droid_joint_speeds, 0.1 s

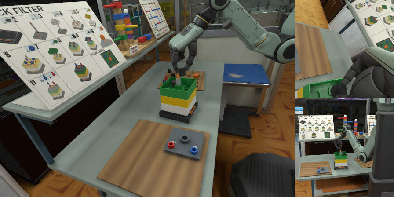R joints -32 18 114 0 -94 -17, 553 311 250, 13 -12 -98, 69 72 0, 11, tips 20 35 148, 21 76 150, 8 54 76, -13 52 68. Torso joints 796. Base. Camera 316 914 494, 50 -70 -50, -85 -52 -12

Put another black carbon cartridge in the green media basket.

[-0.05, -0.21, -0.22, -0.03, 0.43, 0.03, 1.00, 0.000, 0.000, 0.000, 0.000, 0.000, 0.000, 0.000, 0.000, 0.000, 0.000, 0.000, 0.000, 0.000, 0.000, 0.000, 0.00]
